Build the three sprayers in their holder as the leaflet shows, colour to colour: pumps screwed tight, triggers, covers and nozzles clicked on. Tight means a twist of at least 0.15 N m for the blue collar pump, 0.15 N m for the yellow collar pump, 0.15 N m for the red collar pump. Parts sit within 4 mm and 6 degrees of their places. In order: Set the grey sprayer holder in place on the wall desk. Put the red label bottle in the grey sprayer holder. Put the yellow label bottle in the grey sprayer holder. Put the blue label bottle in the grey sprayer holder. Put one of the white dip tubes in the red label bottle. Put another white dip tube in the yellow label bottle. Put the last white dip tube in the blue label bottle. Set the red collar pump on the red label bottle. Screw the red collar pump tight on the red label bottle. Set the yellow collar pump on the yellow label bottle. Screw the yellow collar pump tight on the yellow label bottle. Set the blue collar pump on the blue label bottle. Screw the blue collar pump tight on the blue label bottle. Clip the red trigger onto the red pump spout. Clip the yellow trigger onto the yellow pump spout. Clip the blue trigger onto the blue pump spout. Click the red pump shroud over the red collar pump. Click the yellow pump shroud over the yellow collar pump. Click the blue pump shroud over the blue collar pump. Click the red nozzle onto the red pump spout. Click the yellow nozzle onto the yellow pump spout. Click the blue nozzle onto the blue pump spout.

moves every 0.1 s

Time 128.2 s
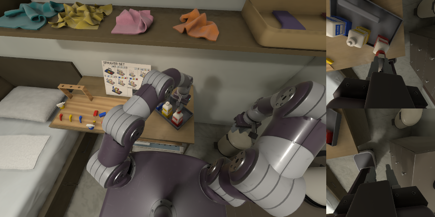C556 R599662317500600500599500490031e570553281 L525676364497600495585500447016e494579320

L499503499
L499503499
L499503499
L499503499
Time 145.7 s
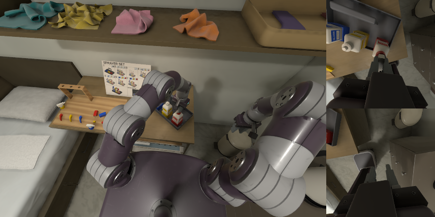C556 R599662317500600500599500490031e570553281 L525682364500600500578500437016e494579320

L498499499500511500500
L499499500500508501500
L499499500500507501500
hold
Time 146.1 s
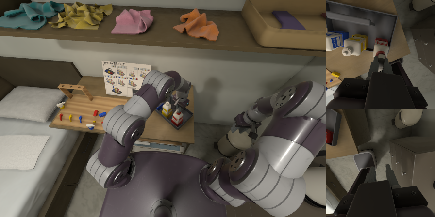C556 R599662317500600500599500490031e570553281 L525682364500600500570500428016e494579320

hold
L499499499500502501520
hold
hold
hold
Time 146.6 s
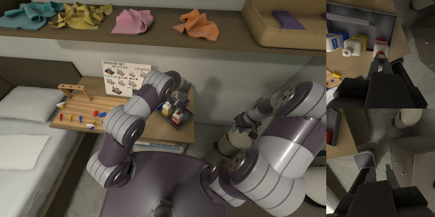C556 R599662317500600500599500490031e570553281 L525682363500600500569500428016e494579320

hold
hold
L498498499
L498488499
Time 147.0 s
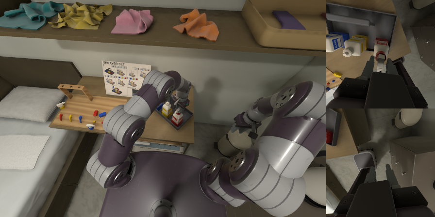C556 R599662317500600500599500490031e570553281 L525681363500600500568500427036e494579320

L498478499500500500504
L494475500
L487478501500501500500
L475485504
